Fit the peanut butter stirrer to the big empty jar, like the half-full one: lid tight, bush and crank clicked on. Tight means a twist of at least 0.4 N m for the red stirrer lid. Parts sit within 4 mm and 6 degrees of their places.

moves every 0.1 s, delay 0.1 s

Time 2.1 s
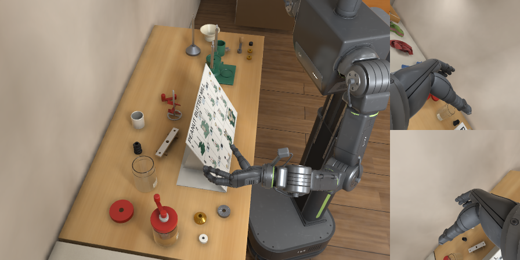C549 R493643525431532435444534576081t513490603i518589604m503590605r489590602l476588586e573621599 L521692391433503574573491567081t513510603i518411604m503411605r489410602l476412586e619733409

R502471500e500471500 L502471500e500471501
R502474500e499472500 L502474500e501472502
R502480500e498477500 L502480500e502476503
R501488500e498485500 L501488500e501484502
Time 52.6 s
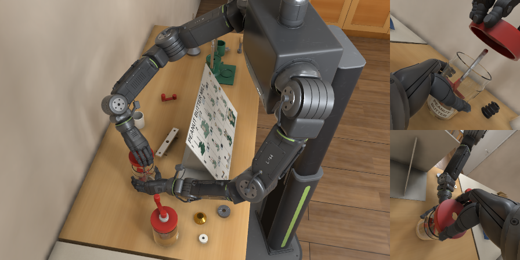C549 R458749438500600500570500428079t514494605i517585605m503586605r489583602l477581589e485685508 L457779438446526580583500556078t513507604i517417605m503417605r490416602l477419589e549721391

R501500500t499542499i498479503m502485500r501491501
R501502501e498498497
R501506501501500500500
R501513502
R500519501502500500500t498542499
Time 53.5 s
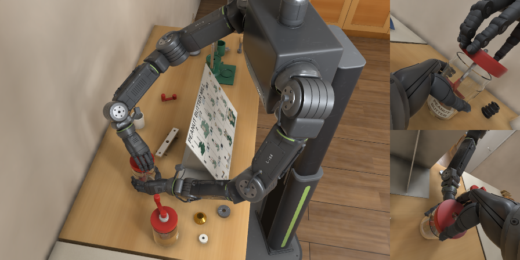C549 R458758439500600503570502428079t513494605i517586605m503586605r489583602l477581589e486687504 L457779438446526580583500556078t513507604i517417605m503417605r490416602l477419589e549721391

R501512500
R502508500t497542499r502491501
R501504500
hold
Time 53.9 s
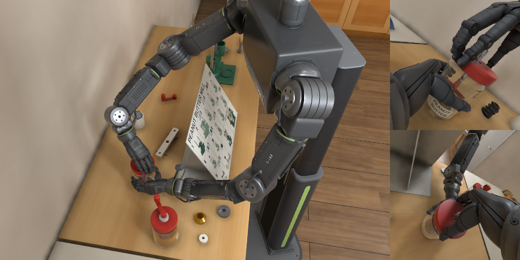C549 R458762439500600503570502429079t513494605i517586605m503586605r489583603l477581589e487689501 L457779438446526580583500556078t512507604i518417605m504417605r490416602l478419589e549721391

hold
hold
R501500500500516500500
R502501499500533500500e504505533
R502501499500547500500 Lr500510501l501506502
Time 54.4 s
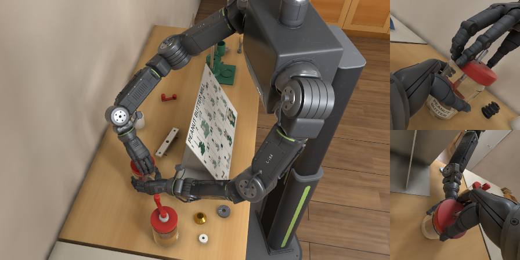C549 R458762438500600503565502424079t512494605i518586605m504586605r489583602l477581589e487690502 L457779438446526580583500556078t512507604i518417605m504417605r490416602l478419589e549721391

R502501499500553500500
R502501499499554500500
R502500498499554500500 Lt498460499l501504502
R502501498499554500500
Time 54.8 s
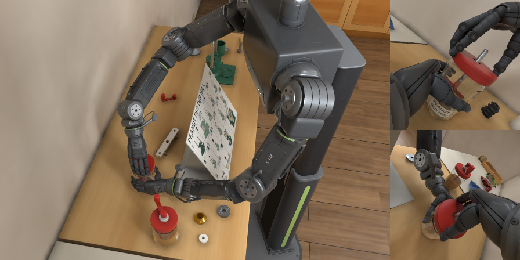C549 R459762438502600503521503402079t512494605i518586605m504586605r490583602l477581589e489691516 L457779438446526580583500556078t512507604i517417605m503417605r489416602l477419589e549721391

R502501498499554500500t500541499
R501501497499554500500 Lt498460499i500523501l501507503
R501501497499554501500
R500500497500555501500
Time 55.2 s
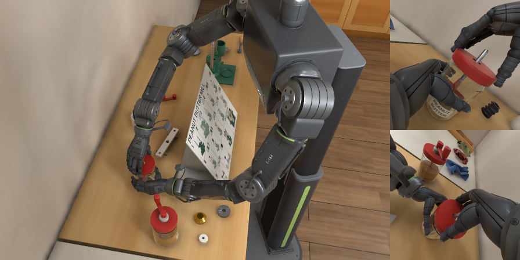C549 R459762437504600501456502410079t511494605i518586605m504587605r490584602l477581589e493694523 L457779438446526580583500556078t512508603i518417605m503417605r489417602l477419590e549721391

R499500498500555501500t502541500
R498500499500556501500
R498501499500553501500t502531502i498485503m500489501r501493501e523526470
R499500499501539501500t500511502i499495501m500496500r500498500
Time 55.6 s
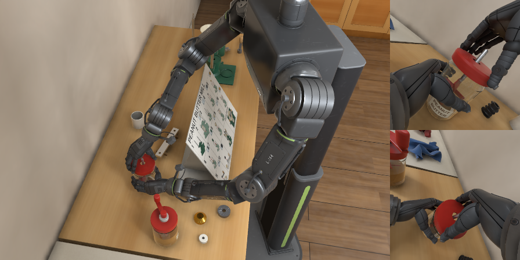C549 R458762436503600498413502450079t511494604i518585605m504586605r490583603l477581589e503705520 L457779438446526580583500556078t512508603i518417605m503417605r489417602l477419590e549721391

R500500500t499500500i500501500m500501500r500501500
R501500500501509500500t499499500m500502500r500502500l500502500
Ri500501500m500502500r500502500
Rt500499500i499502500m500502500r500502500l500503499
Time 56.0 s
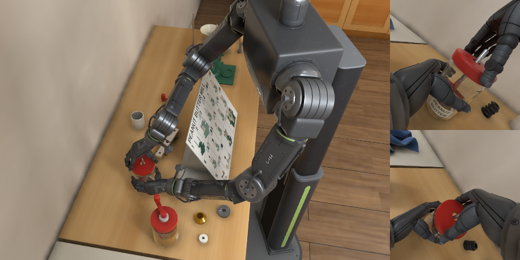C549 R458762436502600498403502474081t510491604i519587605m504588605r489585602l477582589e507709514 L457779438446526580583500556078t512508603i518417605m503417605r489417602l477419590e549721391

R501500501t501496498i499505498m500505498r500506499l500504498
Rt502495498i499505497m500504498r500506498l500505497
Ri499506497m500502499l500506497
Ri500503498r500502499l500505496
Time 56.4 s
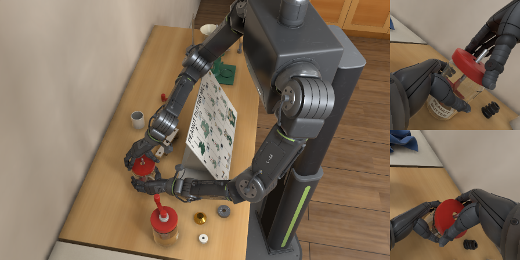C549 R458763436503600498403502475081t511487602i518590604m503593604r489591601l477587586e507709514 L457779438446526580583500556078t512508603i518417605m503417605r489417602l477419590e549721391

Ri500502499l499504497
Rt501500500
Ri500504498 Lt499461499l500507502
hold
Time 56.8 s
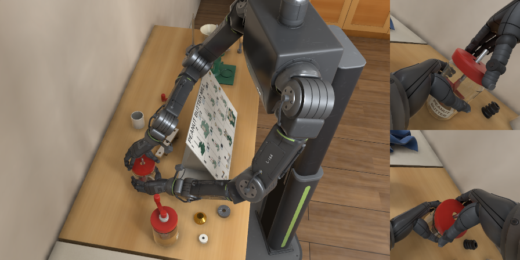C549 R458763436503600499403502475081t513487602i518590604m503593604r489593601l476591583e507709514 L457779438446526580583500556078t512508603i518417605m503417605r489417602l477419590e549721391

Rt500498499i500507496m500501499r500502499 Ll500506502
R500501500501500502500t500497498i500505496m500503498r500504498l500502499
R500502501501497503500t500498499i500504498m500502499r500502499l500501499
R501502501501480503500t500498499i500501499m500503499r500502499l500502499
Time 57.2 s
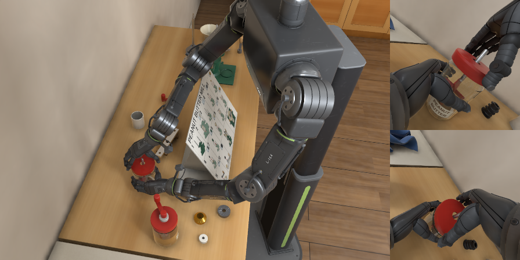C549 R458763436502600499403502475081t513485601i518595602m503594603r489595599l476593582e507709514 L457779438446526580583500556078t512508603i518417605m503417605r489416602l477419589e549721391

R502501502501460501500t500498499i500501499
R503500502500443500500m500501499
R503500502500436500500e463459526
R503499503499435500500
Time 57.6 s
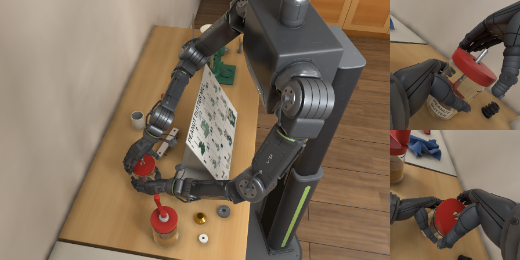C549 R459764437501600501422501437081t513483600i518596600m503596602r489596599l476594581e503705519 L457779438446526580583500556078t512508603i518417604m503417605r489416602l477419589e549721391

R501498503499436499500
R498498505499439499500
R496497504498440500500t500501501m500499501r500499501l500498501 Lr501511502l501507503
R497496502498439500500t500503501m500499500r500498501
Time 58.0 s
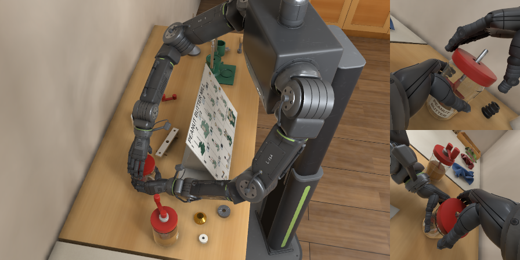C549 R459764438500600502483502402081t513483600i518596600m503596602r489596599l476594582e490690522 L457779438446526580583500556078t512508603i518417604m503417605r489417602l477419589e549721391

R499496500497437499500t500510503i500496502m500497501
R502496499497449498500t500501501i500498502m500499501 Li499522501r501510501
R502497498497468498500t500505502i500498501m500499501
Rt500496499i500501500
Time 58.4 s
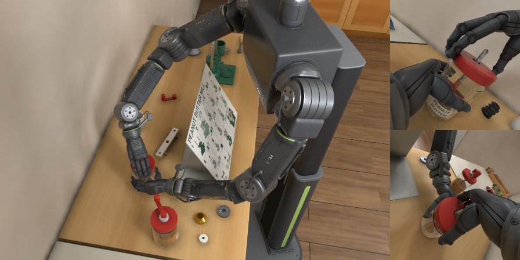C549 R458764438500600500544500410081t513487602i518594602m503594603r489595600l476592582e487689512 L457779438446526580583500556078t512508603i517417604m504417605r490417603l477420590e549721391

R502498500500495500500t500499500i500498501l500499501
Rt500504502i500492504m500494503r500494503l501494504
Rt500511502i500486503m500488502r500489503l501490506
Rt500511502i500489502m500488501r500489502
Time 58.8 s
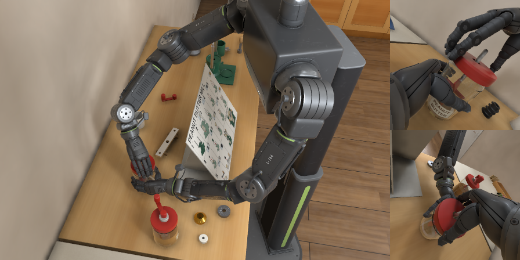C549 R458763438500600500551500414081t513489603i518589604m503591605r489591601l476588585e487689509 L457779438446526580583500556078t513508604i517417604m503417605r490417603l477420590e549721391

Rt500509502i500498501m500501500r500497500l500499501
Rt501526504i500491503m500498501
R501499500500501500500t502542500i499481503m500492501
R501500499500516500500t502542499i499477503m500489500
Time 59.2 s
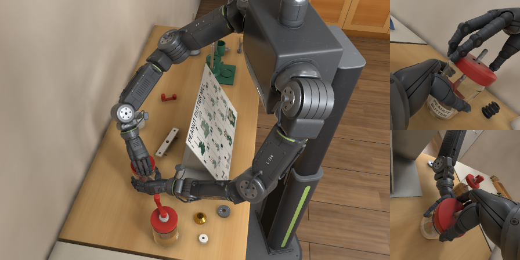C549 R458763438500600500551500414081t513494604i518588604m503589605r489586602l477585587e487689509 L457779438446526580583500556078t513508604i517417604m504417605r490417603l477420590e549721391

R501502498501538500500t502544499i499473504m500484501r500498500l500498501
R502502498501555500500t502543498i499472504m500483501r500495500l500497502
R503502498500561500500
R504502497498561500500r500493501e518515528
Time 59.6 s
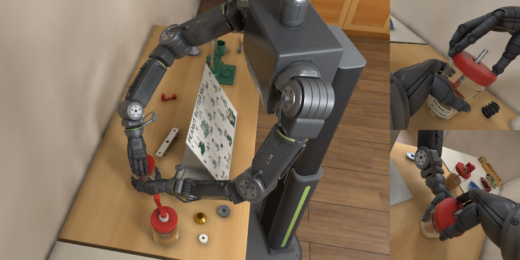C549 R458763438500600503514503401081t513494605i519588605m503588605r489584602l476583588e487688516 L457779438446526580583500556078t512507604i517417604m503417605r490416603l477419590e549721391

R503502496498562500500e531533519
R502502496498564501500 Lt499462499r500510501l501508503
R499502497499569502500
R498502498499567502500t502532502i499481504m500489501r501496501
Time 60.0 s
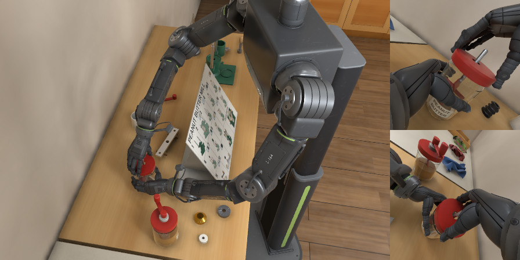C549 R459763437502600501449502414081t511494604i518587605m503588605r488584602l477581589e494695523 L457779438446526580583500556078t512508603i517417604m503417605r489417603l477420590e549721391

R498502499499550502500t501509502i500495502m500497501r500499500l500501500
Rt501500500i500501500m500501500r500501500
Rt501500500m500502500r500502500l500501499
Ri499502499m500503499r500503500l500502499
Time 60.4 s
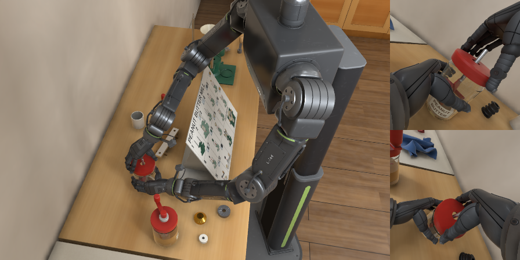C549 R458763437501600499413500451081t511491603i519589604m503589605r489584602l477582589e505707519 L457779438446526580583500556078t512508603i517417604m503417605r489417603l477420590e549721391

Rt501500500i499502499m500503499r500503500
Rt501497498i499506497m500504498r500507499l500504498
Rt501496498i499505497m500502499r500507498l500507495
R501500500t502496498i499505496r501505499
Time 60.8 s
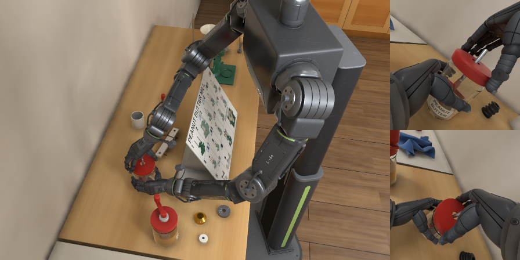C549 R458764437500600499412500452081t512489602i518591604m503592604r488590602l477585587e506707518 L457779438446526580583500556078t513508604i517417604m503417605r489417603l477420590e549721391

Rt501498499i499504496l500504497
R501499500500495500500t501497498i500505496m500503498r501503498l500504497
R502500500500476500500t500497499i500503499r500503498l500503498
R503500501501454500500e471470518
